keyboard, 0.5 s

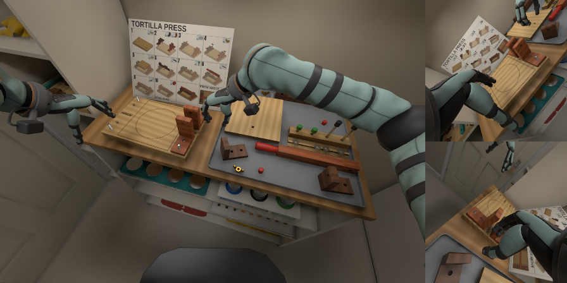R 11 356 347, 0 100 -2, -93 0 36, 35, tips 13 16 105, 18 63 105, 3 63 105. L -295 317 289, 0 100 0, -43 0 -90, 81, tips 13 10 103, 18 -89 104, 3 -90 105. Base. Camera 498, 0 80 61, 100 0 0

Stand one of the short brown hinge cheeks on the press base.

R> d28 f41 s27 i1 q28 x1
